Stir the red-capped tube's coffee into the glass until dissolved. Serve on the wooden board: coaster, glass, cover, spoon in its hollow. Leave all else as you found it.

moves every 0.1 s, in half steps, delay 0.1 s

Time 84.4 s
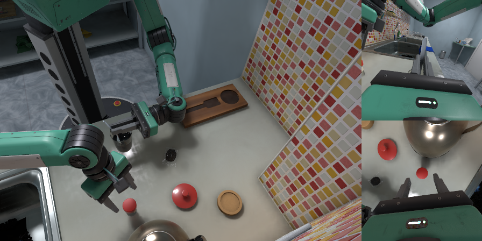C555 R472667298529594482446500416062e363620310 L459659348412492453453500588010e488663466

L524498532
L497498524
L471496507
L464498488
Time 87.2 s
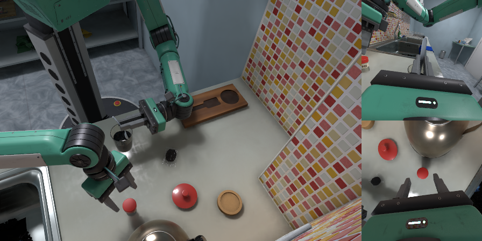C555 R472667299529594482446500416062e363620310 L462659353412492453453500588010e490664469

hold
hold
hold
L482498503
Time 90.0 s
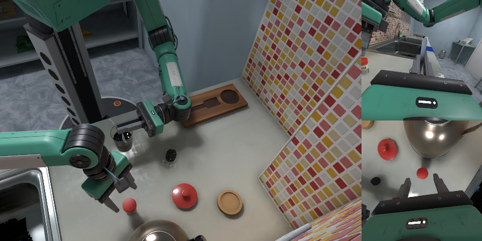C555 R472667298529594482446500416062e363620310 L462659351412492453453500588010e489664468

L469496508
L462498487
L473498476
L503498482
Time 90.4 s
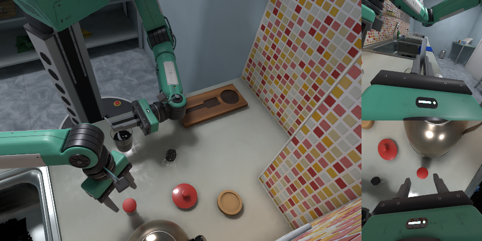C555 R472667298529594482446500416062e363620310 L456659349412492453453500588010e486664467

L530500498
L536498518
L525496530
L496498524
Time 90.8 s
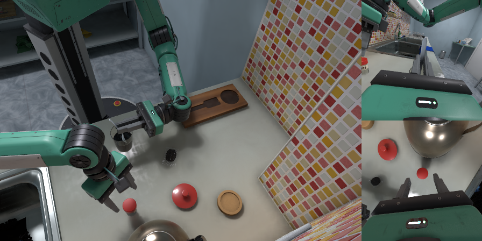C555 R472667298529594482446500416062e363620310 L462659351412492453453500588010e489664468

L469498508
L462498487
L473496476
L503498482
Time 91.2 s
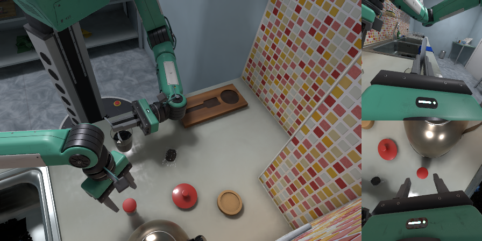C555 R472667298529594482446500416062e363620310 L456659349412492453453500588010e487664467

L530500498
L536498518
L525498530
L496498524
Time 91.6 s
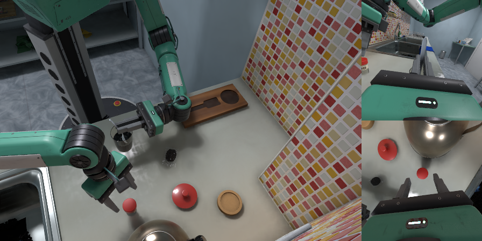C555 R472667298529594482446500416062e363620310 L462659351412492453453500588010e490664468

L469496508
L464498488
L473498476
L503498482
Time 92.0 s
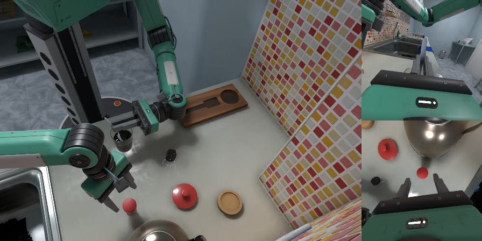C555 R472667298529594482446500416062e363620310 L456659349412492453453500588010e487664467

L530498498
L536498518
L524498532
L496498524
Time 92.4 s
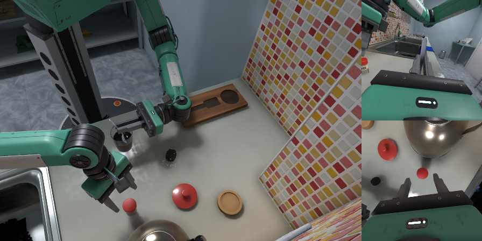C555 R472667298529594482446500416062e363620310 L462659352412492453453500588010e490664468

L469496506
L464498488
L475498477
L503498482
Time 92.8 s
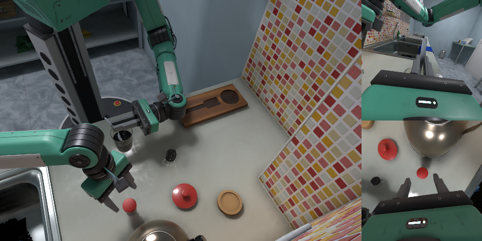C555 R472667298529594482446500416062e363620310 L456659349412492453453500588010e487664467

L527500499
L534498518
L525498530e508504517
L497498524e494508515
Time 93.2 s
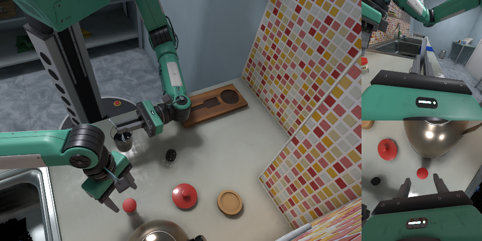C555 R472667298529594482446500416062e363620310 L462659351412492453453500588010e489664468

L469496506
L462498487
L473498476
L503498482
